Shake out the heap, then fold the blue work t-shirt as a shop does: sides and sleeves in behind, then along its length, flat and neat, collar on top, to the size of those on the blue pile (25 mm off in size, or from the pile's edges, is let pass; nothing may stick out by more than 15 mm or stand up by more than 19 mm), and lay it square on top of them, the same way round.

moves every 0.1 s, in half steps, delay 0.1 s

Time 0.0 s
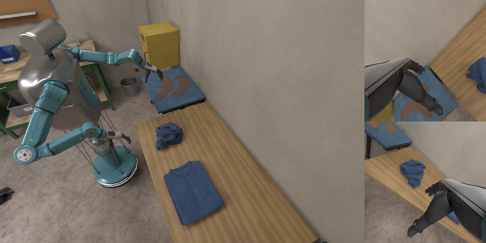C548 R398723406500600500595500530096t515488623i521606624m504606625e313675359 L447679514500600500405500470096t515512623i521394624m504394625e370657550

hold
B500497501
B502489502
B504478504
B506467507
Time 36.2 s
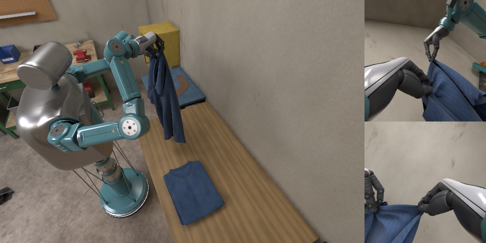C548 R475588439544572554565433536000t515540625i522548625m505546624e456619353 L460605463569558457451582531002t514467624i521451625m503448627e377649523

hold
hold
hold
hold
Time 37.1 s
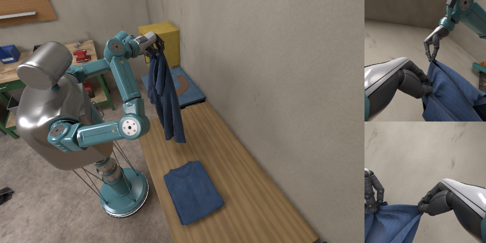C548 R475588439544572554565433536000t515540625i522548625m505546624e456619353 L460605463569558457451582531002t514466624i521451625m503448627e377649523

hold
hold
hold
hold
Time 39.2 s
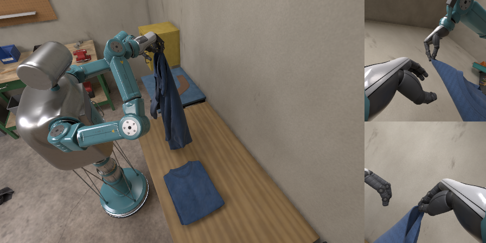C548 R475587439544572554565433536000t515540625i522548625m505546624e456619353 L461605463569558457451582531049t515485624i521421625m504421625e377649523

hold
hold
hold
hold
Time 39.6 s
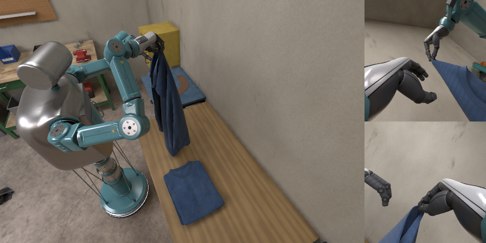C548 R475587439544572554565433537000t515540625i522548625m505546624e456619353 L460605463569558457451582531047t515484625i521422625m504422625e377649523

hold
hold
hold
hold
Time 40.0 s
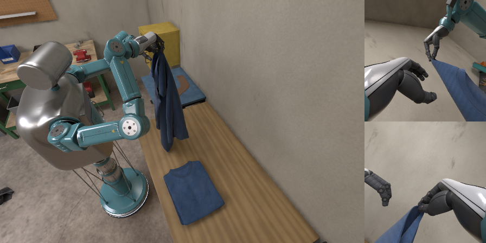C548 R475587439544572554565433537000t515540625i522548625m505546624e456619353 L460605463569558457451582531047t515484625i521422625m504422625e377649523

hold
hold
hold
hold
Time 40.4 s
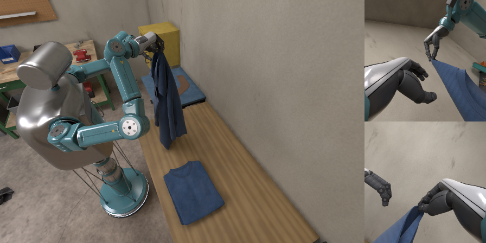C548 R475587439544572554565433537000t515540625i522548625m505546624e456619353 L460605463569558457451582531047t515484625i521422625m504422625e377649523

hold
hold
L497498502
R498496501 L481492517498500504500
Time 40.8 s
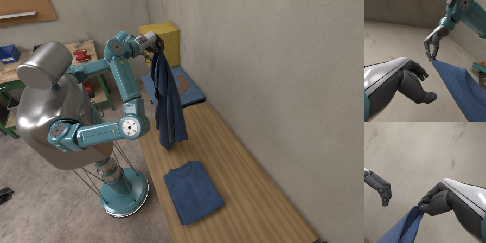C548 R475587439544572554565433537000t515540625i522548625m505546624e456619353 L460605463569558457451582531047t515484625i521422625m504422625e377649523

R500494503 L461488535496502508500
R498492504 L453488541496502511500
R497490502e497488500 L455492540494500512500
R498490501501498502500 L461494538494500512500
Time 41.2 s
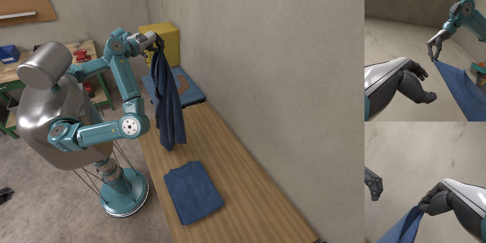C548 R475587440544572554565433537000t515540625i522548625m505546624e456619353 L454603469566560455448580530047t515484625i521422625m504422625e372648527

R498492501 L465498537494500512500
R500492503 L471506538488498517500
R498492504 L474518538480496523500
R498492504 L476532538477496525500
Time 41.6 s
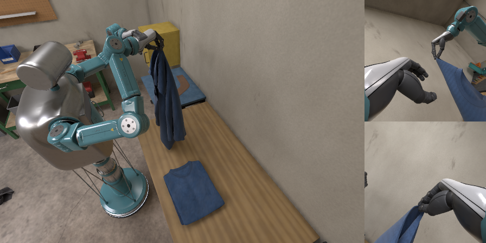C548 R475585440543572555565433537000t515540625i522548625m505546624e455617354 L445604478559564451438575522047t515484625i521422625m504422625e363648532

R498492501 L476548538475496527500
R498492501 L479562539475494527500e443526514
R498494504 L481572537474494525500e436528512
R498494504 L483580533474494525500
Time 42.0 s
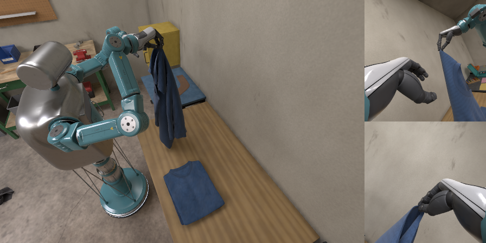C548 R475583441543572555565433537000t515540625i522548625m505546624e455616354 L441613484550564442426566509047t515484625i521422625m504422625e354652534

R500494503 L485584529475496527500
L489584521475496527500
R500496500 L494582515475494527500
R498496501 L497578510471492522500
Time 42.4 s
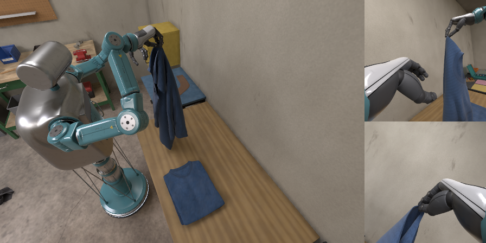C548 R474582441543572555565433537000t515540625i522548625m505546624e455615355 L437630490541561432414551494047t515484625i521422625m504422625e342659535

R498496501 L499576506469490516500
L501574504469488512500
R498498501 L502574503467488510500
R498498501 L504574502467486510500
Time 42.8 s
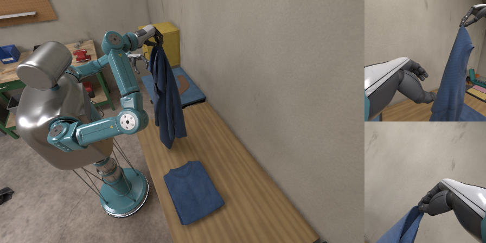C548 R474582441543572555565433537000t515540625i522548625m505546624e455615356 L437646491539550422410537478047t515484625i521422625m504422625e333665533

L504576499467486510500
R500498500 L506578498466486508500
R500496500 L509578498466488508500e480538477
L512578499467488510500e486538475
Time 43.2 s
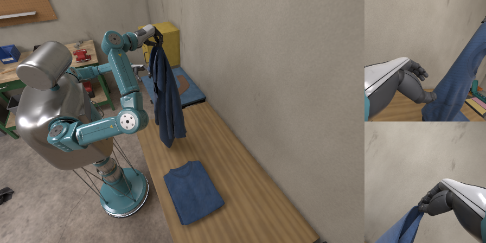C548 R474582442543572555565433537000t515540625i522548625m505546624e454614356 L438661491544532416411523462047t515484625i521422625m504422625e326673529

L512580499467486510500
L514582495467486510500
R500500500 L514576495469488509500
L510548497481492505500
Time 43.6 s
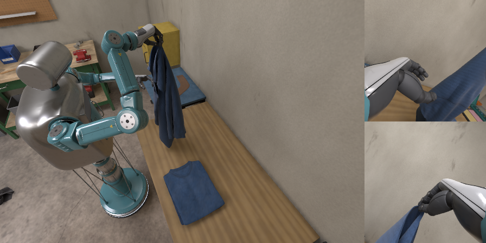C548 R474581442543572555565433537000t515540625i522548625m505546624e454614356 L441677491551515415414506450047t515484625i521422625m504422625e324682522

L504518499
hold
hold
hold
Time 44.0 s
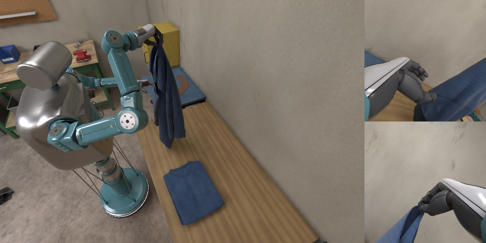C548 R474581442543572555565433537000t515540625i522548625m505546624e454614356 L442683490553508416416500446047t515484625i521422625m504422625e324687518

hold
hold
hold
hold
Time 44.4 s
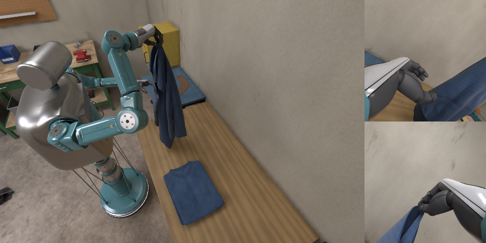C548 R474581442543572555565433537000t515540625i522548625m505546624e454614356 L442683490553509416416500447047t515484625i521422625m504422625e324687518

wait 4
Le499490508
Le499482516
Le500478520
R498500497500508500500 L498500494500496500500
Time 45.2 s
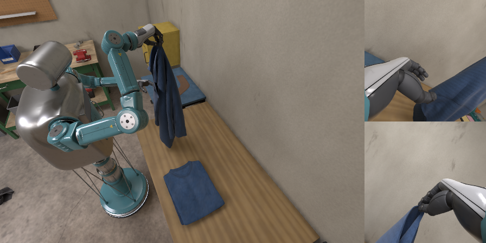C548 R474581442543572555565433537000t515540625i522548625m505546624e454614356 L442683490553509416416500447047t515484625i521422625m504422625e324684521

R495498494500518500500 L493500485500494500500
R494498492500524500500 L492496470499494498500
R493498490500526500500 L491498472499492498500e512424549
R495500491500526500500 L488502481499490498500e513428543
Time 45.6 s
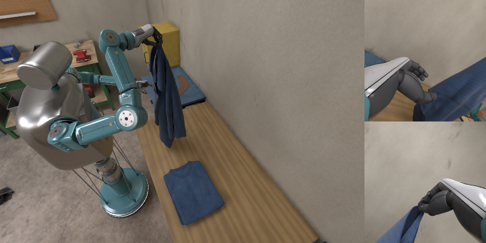C548 R474581441548572550568433530000t515540625i522549625m505546624e454612358 L442683487556508418417500444047t515484625i521422625m504422625e324678526

R495500491497526500500 L489506486498488501500
R495500491497526500500 L490504480498490501500
R495498491500526500500 L489502479500490500500
R495498491500526500500 L490502477500492500500
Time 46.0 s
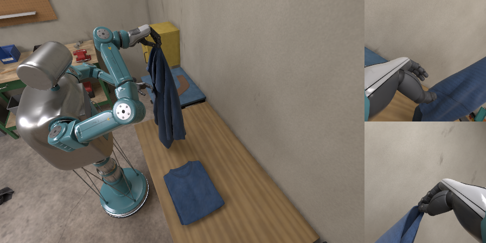C548 R473581438557572540573433517000t515540625i522549625m505546624e452607361 L440683483563507422422500437047t515484625i521422625m504422625e326667532

R495500491500526500500 L492502476500492500500
R495500491500526500500e484470512 L492502476500492500500
R495500491500524500500e481462505 L490502477499490498500
R494498489500524500500e478460504 L490502477499490498500
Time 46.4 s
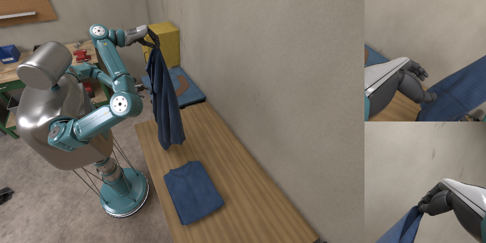C548 R473581436564572527575433501000t515540625i522549625m505546624e448601365 L438684478568507427427500432047t515484625i521422625m504422625e328667532

R494500492498526501500e474458505 L490502475500490500500
R495500494498526501500e466448501 L492502476500492500500
R497498492500526500500e459440496 L491500479499492498500
R497498490500526500500e455440497 L490502477499490498500
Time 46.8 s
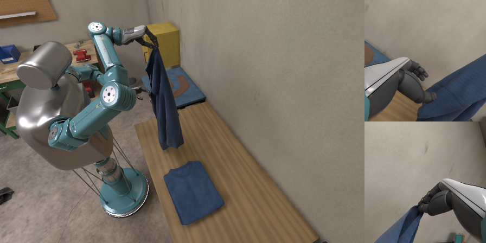C548 R472581433568572515574433488000t515540625i522549625m505545624e441590365 L436684474573506432432500427047t515484625i521422625m504422625e329671530

R494498489500524500500e451446502 L490502475499490498500
R495500491500524500500e450452508 L492502476500490500500
R497500492500526500500e451458515 L491500479500490500500
R497498492500526500500e452462519 L490500477499492498500
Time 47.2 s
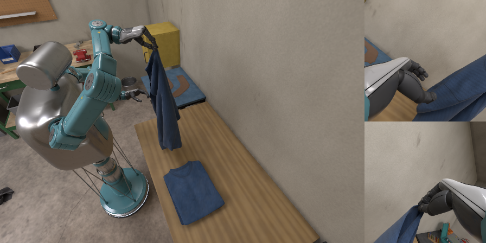C548 R471581431570572502570433474000t516540625i522549625m505545624e431580367 L434684469578506438438500422047t515484625i521422625m504422625e331676527

R495498491500526500500e453468521 L490502477499492498500
R497498490500524500500e453472524 L490502477500490500500
R497500490500524500500e455476527 L492502476500490500500
R497498492500526500500e456482531 L492502476499490498500
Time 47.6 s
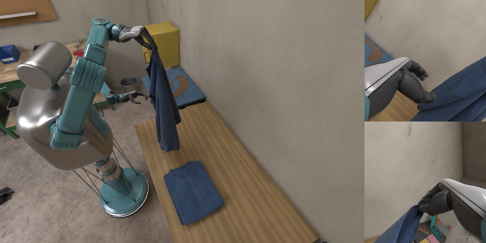C548 R471581428569572489564433462000t516540625i522549625m505545624e421574372 L432685464582505443443500418047t515484625i521422625m504422625e333681524

R497498492498526501500e458486535 L491502479499490498500
R497500492498526501500e458490535 L491502479500492500500
R497500490500524500500e460494536 L492500476500492500500
R498500491500524500500e462498536 L492502476499490498500
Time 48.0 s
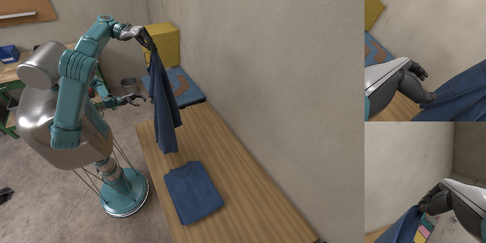C548 R470581426565572476556433451000t516540625i522549625m505545624e413572379 L431685460586504449449501414047t515484625i521422625m504422625e335687519

R498498491500524500500e465502540 L492502476497490500500
R498498494499518498500e475502530 L493500485
L497500492500498500500
R499498498500502500500
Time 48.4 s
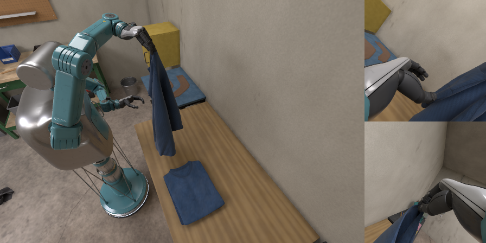C548 R470581424561572467548433443000t516540625i522549625m505545624e408572385 L429685456588504453453500411047t515484625i521422625m504422625e336692514

hold
R500500500
hold
hold
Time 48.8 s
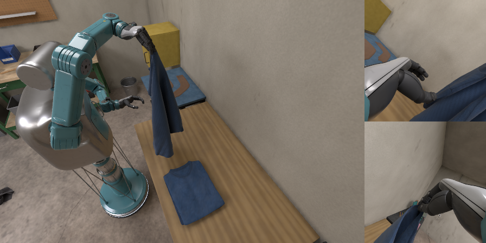C548 R469581424561572467548433443000t516540625i522549625m505545624e408572385 L429685456589504454454500411047t515484625i521422625m504422625e336692514

hold
hold
hold
hold
